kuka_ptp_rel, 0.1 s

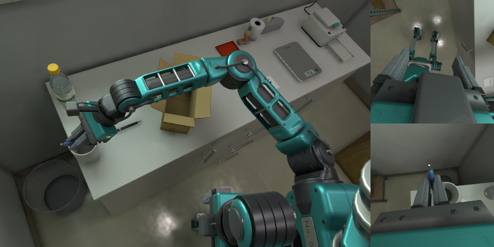R joints 109 47 -110 74 -74 43 -9, 666 -260 216, 62 32 -72, 53 -85 8, 12. L joints 127 5 -85 82 -54 101 -97, 344 -48 355, 0 0 -100, 0 -100 0, 94. Torso joints 140. Camera 489 -23 851, -17 -44 -88, -98 0 18

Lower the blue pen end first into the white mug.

R: PTP_REL {A1 -2.06, A2 -0.64, A3 1.79, A4 -2.45, A5 1.20, A6 -2.82, A7 -2.50}
R: GRIP(0.5)
